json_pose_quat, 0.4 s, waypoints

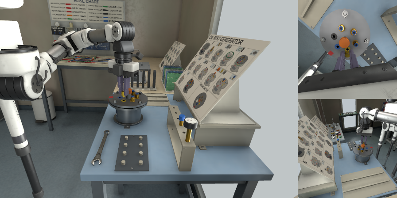R 566 47 991, 0 1 -100, 73 -68 -1, 14. Camera 485 -579 1237, 26 88 -40, 96 -26 5
{"arm": {"position": [0.566, 0.047, 0.991], "rotation": [0.003, -0.917, -0.400, 0.000], "gripper": 0.014}}

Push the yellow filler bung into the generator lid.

{"arm": {"position": [0.566, 0.047, 0.966], "gripper": 0.000}}
